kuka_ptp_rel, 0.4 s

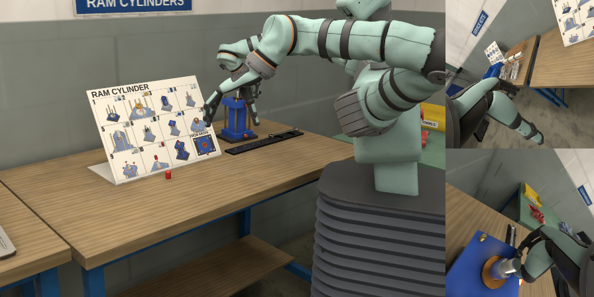R joints 115 58 -122 67 -113 133 -65, 532 -375 155, 1 0 -100, -82 -58 0, 4, tips 14 27 90, 15 49 91, 6 38 53. L joints 74 147 -50 132 129 -69 57, 328 437 308, 0 0 -100, -94 -35 0, 81, tips 13 10 103, 18 -89 104, 3 -90 105. Torso joints 203. Base. Camera 25 1327 576, 32 -89 -33, -94 -35 1

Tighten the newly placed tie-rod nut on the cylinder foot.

R: PTP_REL {A1 5.41, A2 7.59, A3 -0.51, A4 21.09, A5 -9.20, A6 -17.20, A7 -10.07}
R: GRIP(9.7)
R: SET_thumb({thumb_x 0.0, thumb_y -4.9, thumb_z 0.1})
R: SET_index({index_x -0.1, index_y 5.0, index_z -0.1})
L: PTP_REL {A1 0.08, A2 0.11, A3 -0.02, A4 0.06, A5 0.07, A6 -0.01, A7 -0.04}
